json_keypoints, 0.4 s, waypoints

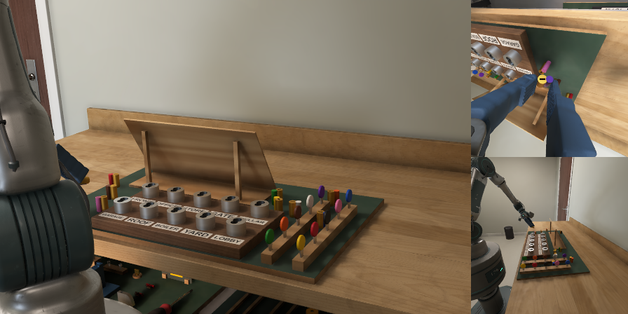R 285 428 93, 65 -16 -74, -2 97 -23, 23. Camera -228 -723 498, 61 74 -30, 76 -65 -5
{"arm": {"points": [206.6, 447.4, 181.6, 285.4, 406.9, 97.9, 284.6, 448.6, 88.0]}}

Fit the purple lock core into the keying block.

{"arm": {"points": [230.4, 438.5, 196.2, 298.4, 389.2, 108.5, 287.3, 419.7, 90.6]}}
